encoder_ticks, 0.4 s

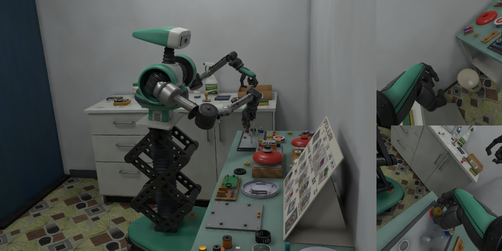R joints 66 20 -65 87 89 -77 -53, 445 55 45, 0 -1 -100, -34 94 -1, 22, tips 15 31 124, 24 67 125, 7 68 125, -10 40 63, -21 39 57. L joints 2 65 27 127 68 -86 19, 432 363 192, 0 0 -100, -100 9 0, 12, tips 18 -28 106, 18 -66 108, 6 -43 74, -9 -40 66, -22 -39 59. Torso joints 238. Base. Camera 647 -1959 648, -25 93 -28, 97 24 -7
2803,2279,1309,3038,3056,1168,1443,22,15,31,124,24,67,125,7,68,125,-10,40,63,-21,39,57,2071,2788,2358,3496,2816,1068,2262,12,18,-28,106,18,-66,108,6,-43,74,-9,-40,66,-22,-39,59,238,0,0,2048

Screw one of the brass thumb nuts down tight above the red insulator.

2834,2211,1305,2923,3124,1052,1224,4,16,40,122,23,63,124,6,64,124,-10,40,64,-21,40,58,2071,2788,2358,3498,2816,1067,2264,12,18,-28,106,17,-66,107,6,-43,74,-10,-40,66,-21,-39,59,238,0,0,2048
